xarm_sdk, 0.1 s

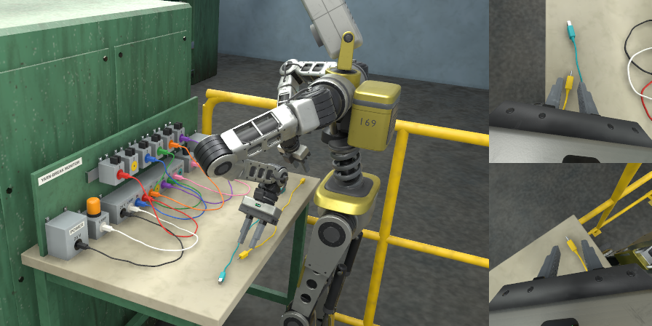R 203 -237 72, -21 -55 -81, -93 36 0, 41. L 183 312 44, 12 58 -81, 98 -21 0, 29. Base. Camera -284 1478 809, 36 -85 -38, -91 -41 6
right.set_servo_cartesian([202.5, -237.3, 71.8, 179.9, -36.3, -110.9])
right.set_gripper_position(320)
left.set_servo_cartesian([182.8, 311.5, 44.3, -180.0, -36.3, 78.1])
left.set_gripper_position(220)
base.move(0.0, 0.0, 0.0)

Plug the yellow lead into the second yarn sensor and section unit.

right.set_servo_cartesian([201.1, -244.5, 41.8, 179.9, -36.3, -115.9])
left.set_servo_cartesian([183.2, 316.9, 30.3, -180.0, -36.3, 78.2])
